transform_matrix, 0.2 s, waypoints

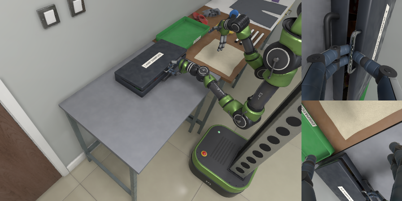R 479 -186 1022, 27 -14 -95, -85 43 -31, 126, tips 0 -75 145, 12 74 146, -12 74 146. L 609 117 888, 78 3 -63, 63 2 78, 2, tips 0 9 145, 12 -10 147, -12 -11 146. Base. Camera 115 1000 1761, 37 -52 -77, -77 -63 5
right matrix: -0.454 -0.848 0.274 0.479 -0.891 0.431 -0.140 -0.186 0.001 -0.308 -0.951 1.022; gripper: 0.126; thumb: 0.000 -0.075 0.145; index: 0.012 0.074 0.146; middle: -0.012 0.074 0.146
left matrix: -0.032 0.630 0.776 0.609 0.999 0.020 0.025 0.117 0.000 0.776 -0.630 0.888; gripper: 0.002; thumb: 0.000 0.009 0.145; index: 0.012 -0.010 0.147; middle: -0.012 -0.011 0.146
base: 0.000 0.000 0.000

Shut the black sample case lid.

right matrix: -0.441 -0.857 0.268 0.478 -0.897 0.420 -0.135 -0.187 0.003 -0.300 -0.954 1.022
left matrix: -0.033 0.626 0.779 0.607 0.999 0.019 0.027 0.117 0.002 0.779 -0.627 0.871; gripper: 0.000; thumb: 0.000 0.002 0.142; index: 0.012 0.000 0.142; middle: -0.012 -0.005 0.144
